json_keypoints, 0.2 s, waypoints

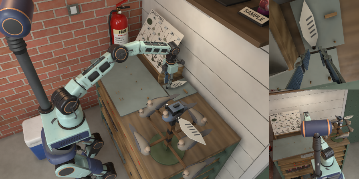R 700 72 66, 0 0 -100, 0 -100 0, 32. Base. Camera 35 -785 1092, 30 63 -72, 90 -43 0
{"arm": {"points": [700.0, 72.5, 185.7, 700.5, 98.4, 65.7, 700.4, 46.5, 65.7]}, "base": [0.0, 0.0, 0.000]}

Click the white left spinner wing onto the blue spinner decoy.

{"arm": {"points": [698.7, 72.0, 164.7, 699.2, 97.9, 44.7, 699.0, 46.1, 44.7]}}
